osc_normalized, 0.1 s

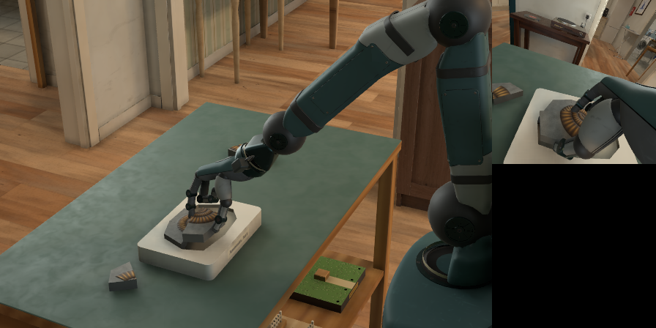R 515 69 77, 16 34 -93, 94 -35 3, 32, tips 15 14 124, 15 77 125, 6 45 63. Base. Camera -98 1212 882, 37 -80 -47, -91 -41 -2

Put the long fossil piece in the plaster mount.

[0.000, 0.003, -0.017, 0.000, 0.000, 0.000, 0.64, 0.000, 0.000, 0.000, 0.000, 0.000, 0.000, 0.000, 0.000, 0.000, 0.000, 0.000, 0.000]
